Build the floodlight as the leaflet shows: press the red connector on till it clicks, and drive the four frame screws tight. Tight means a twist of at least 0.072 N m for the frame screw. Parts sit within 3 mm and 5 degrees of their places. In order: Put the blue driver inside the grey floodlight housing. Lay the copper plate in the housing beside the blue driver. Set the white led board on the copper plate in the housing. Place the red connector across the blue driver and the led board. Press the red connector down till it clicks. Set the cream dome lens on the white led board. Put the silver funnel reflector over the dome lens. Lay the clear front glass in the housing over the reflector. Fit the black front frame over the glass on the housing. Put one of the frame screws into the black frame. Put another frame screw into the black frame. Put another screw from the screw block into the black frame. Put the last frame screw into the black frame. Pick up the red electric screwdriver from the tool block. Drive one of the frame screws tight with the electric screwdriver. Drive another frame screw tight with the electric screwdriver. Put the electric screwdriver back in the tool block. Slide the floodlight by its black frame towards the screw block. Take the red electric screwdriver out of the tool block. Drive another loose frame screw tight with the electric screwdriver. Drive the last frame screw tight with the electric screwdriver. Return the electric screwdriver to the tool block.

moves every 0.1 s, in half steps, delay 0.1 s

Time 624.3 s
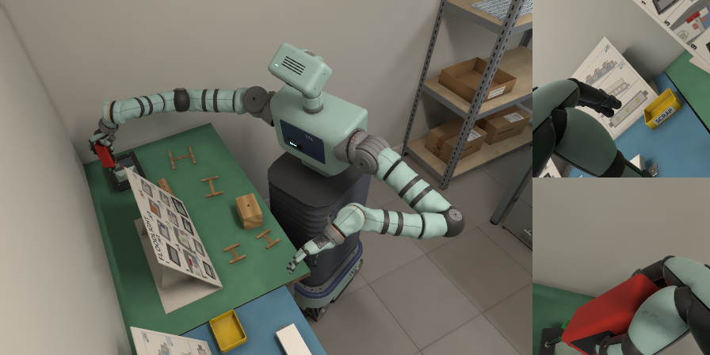C546 R341738520501600501401501511036t509513604i518561605m505563605e407719573 L515756409462589476574545550081t513510603i518411604m503411605e623737431

R502496501500490500500
R502496501500484500500t509529492
R502496501500484500500
R502494501498484501500
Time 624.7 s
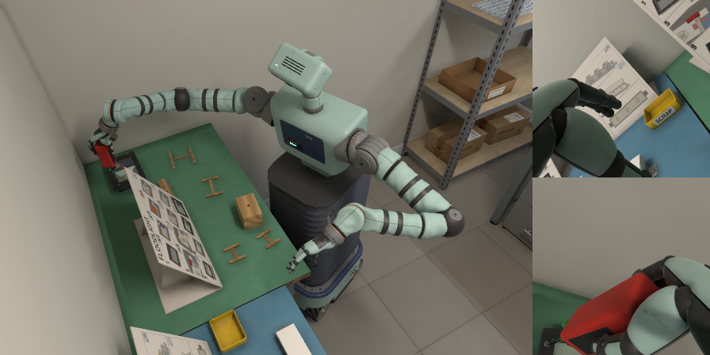C546 R341738520501600501400501502036t513513605i518561605m504562605e408720575 L515756409462589476574545550081t513510603i518411604m503411605e623737431

R502494501498486501500
R502492501500490500500t503530492m500490497
R502490501500492500500
R502490501500492500500
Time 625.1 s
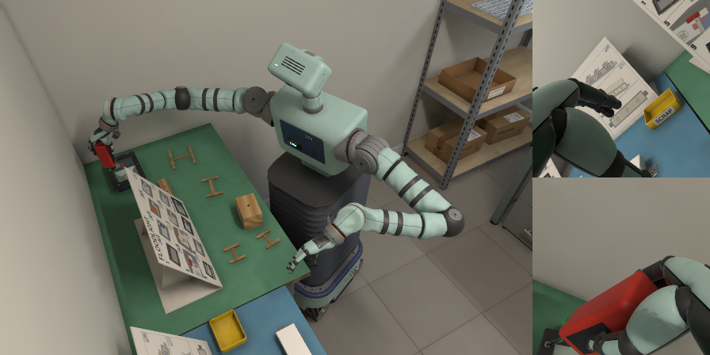C546 R341738520501600500400501491036t516513605i517561605m504561605e408720577 L515756409462589476574545550081t513510603i518411604m503411605e623737431

R504488501500492500500
R504486501501494502500
R502484501t501529492
R502484501500498500500
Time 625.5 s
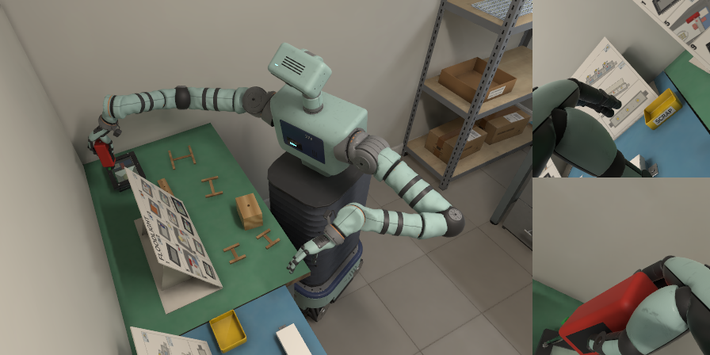C546 R341736520501600501401501487036t516513605i517561605m504561605e408719577 L515756409462589476574545550081t513510603i518411604m503411605e623737431

hold
hold
Rt500529492m500491497
hold
R504494501
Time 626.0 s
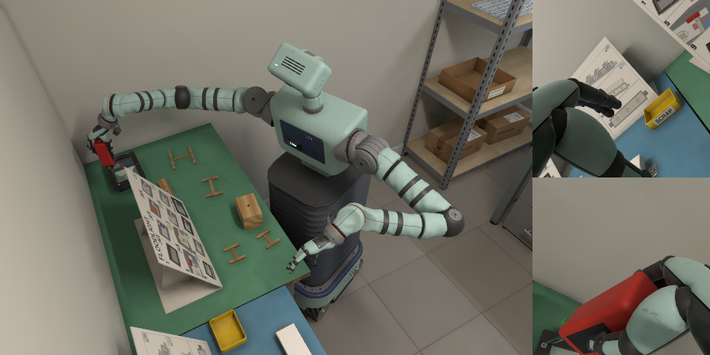C546 R341736520501600501401501486036t515513605i517561605m504561605e408719577 L515756409462589476574545550081t513510603i518411604m503411605e623737431

R506492500
hold
hold
R501494504500502500500t500529492
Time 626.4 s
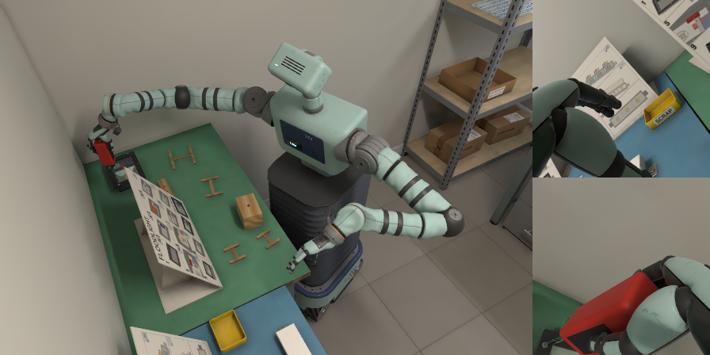C546 R341735520501600501401501486036t514513605i517561605m504561605e408719577 L515756409462589476574545550081t513510603i518411604m503411605e623737431

R492490521500506500500
R482486543500512500500
R471484565500520500500
R461484580500524500500
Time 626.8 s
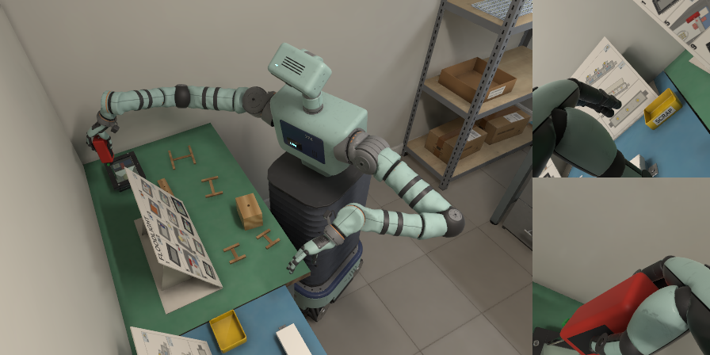C546 R338735525501600501400501491036t513513605i517561605m504562605e408718578 L515756409462589476574545550081t513510603i518411604m503411605e623737431

R457488588500526500500
R457494588500528500500
R460500583501526502500
R464504575501524502500
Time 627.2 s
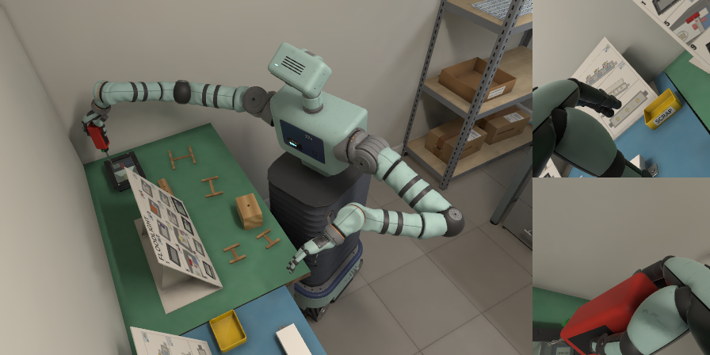C546 R327734546502600500401502513036t513513605i517561605m504562605e409715581 L515756409462589476574545550081t513510603i518411604m503411605e623737431

R474504560501518502500
R483502541501512502500
R494496521
R502494506
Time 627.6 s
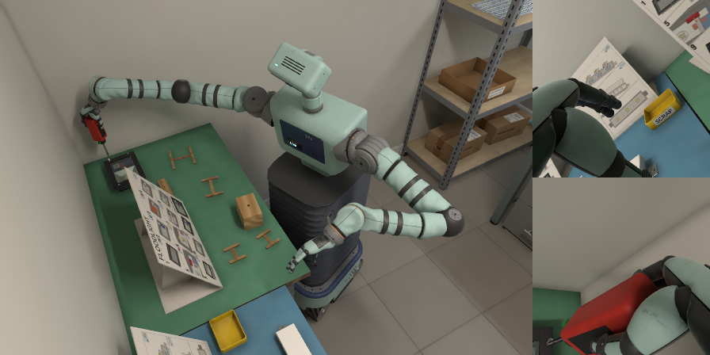C546 R321736557502600499403502525036t512513605i517561605m504562605e409714580 L515756409462589476574545550081t513510603i518411604m503411605e623737431

hold
hold
hold
hold
